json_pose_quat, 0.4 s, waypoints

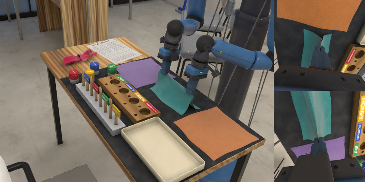R 318 -94 93, 15 1 -99, 99 0 15, 2. L 318 96 93, 15 -1 -99, 99 0 15, 2. Base. Camera 1116 845 790, -47 -69 -56, -84 53 6
{"right": {"position": [0.318, -0.094, 0.093], "rotation": [0.049, 0.706, 0.704, 0.054], "gripper": 0.002}, "left": {"position": [0.318, 0.096, 0.093], "rotation": [0.057, 0.706, 0.703, 0.052], "gripper": 0.002}, "base": [0.000, 0.000, 0.000]}

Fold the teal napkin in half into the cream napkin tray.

{"right": {"position": [0.321, -0.095, 0.120], "rotation": [0.091, 0.702, 0.700, 0.094], "gripper": 0.004}, "left": {"position": [0.321, 0.096, 0.121], "rotation": [0.095, 0.703, 0.699, 0.092], "gripper": 0.005}}
